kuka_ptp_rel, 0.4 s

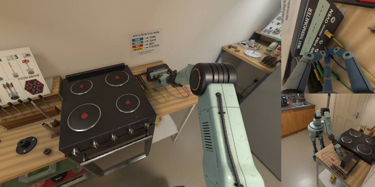R joints 7 50 79 108 20 56, 760 -19 51, 75 22 -62, -59 -17 -79, 4, tips 0 -5 144, 11 3 146, -12 4 146. Torso joints 278. Base. Camera 52 203 668, 68 -6 -73, -9 -100 0

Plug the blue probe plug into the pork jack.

PTP_REL {A1 -0.10, A2 0.57, A3 -0.46, A4 1.33, A5 0.07, A6 -1.41}
GRIP(0.0)
